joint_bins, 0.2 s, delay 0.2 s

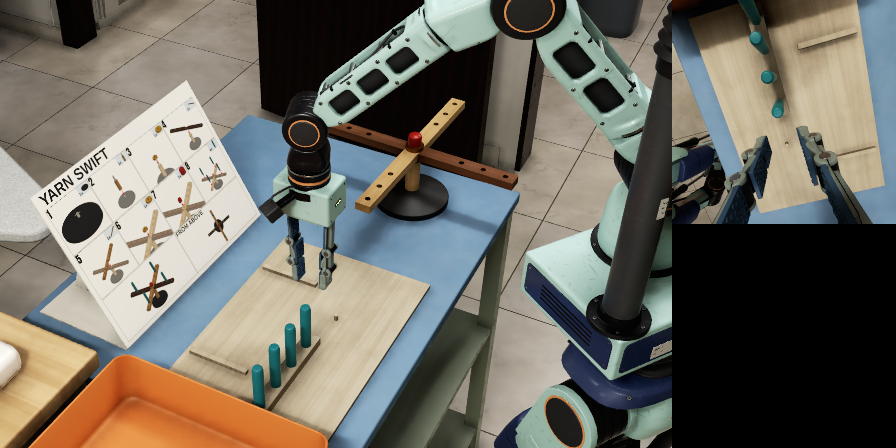R joints -68 34 -10 99 8 48 109, 279 440 163, 0 -1 -100, 82 58 -1, 36. Torso joints 404. Base. Camera -788 954 1191, 70 -36 -62, -46 -89 1

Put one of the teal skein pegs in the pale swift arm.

127 130 128 127 128 126 129 66 128 128 128 128
